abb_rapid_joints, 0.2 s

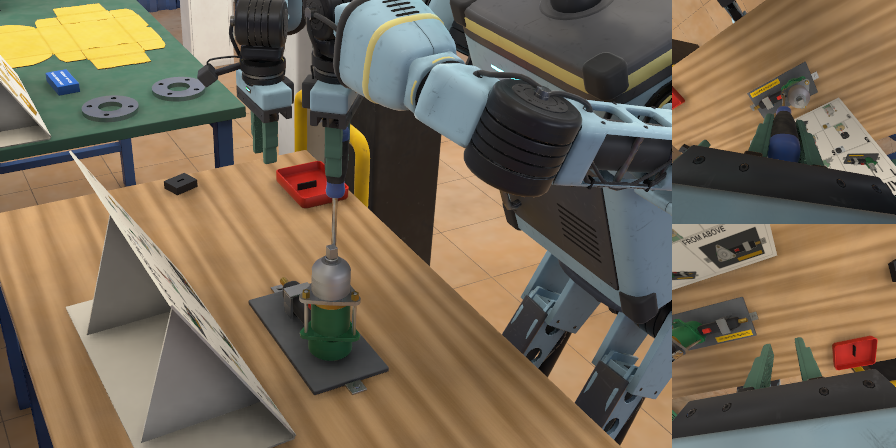R joints 135 56 -110 116 102 -84 57, 435 -269 210, 0 0 -100, 0 -100 0, 31. L joints 126 8 -83 90 104 -99 -136, 429 -32 300, 0 0 -100, 65 76 0, 29. Torso joints 451. Base. Camera 925 925 849, -39 -76 -51, -89 45 2
T_ROB_R: MoveAbsJ [135.0,56.0,-109.8,116.3,101.8,-84.3,57.4], vmax, fine, tool0;
T_ROB_R: g_MoveTo 31.1;
T_ROB_L: MoveAbsJ [125.5,7.6,-82.6,90.2,104.4,-98.9,-135.8], vmax, fine, tool0;
T_ROB_L: g_MoveTo 28.9;
Set_torso [450.5];
Set_base [0.0,0.0,0.0];

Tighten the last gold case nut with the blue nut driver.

T_ROB_R: MoveAbsJ [135.0,56.1,-109.8,116.3,101.8,-84.3,57.4], vmax, fine, tool0;
T_ROB_L: MoveAbsJ [124.8,7.5,-81.8,90.1,103.8,-99.7,-143.2], vmax, fine, tool0;
T_ROB_L: g_MoveTo 0.0;
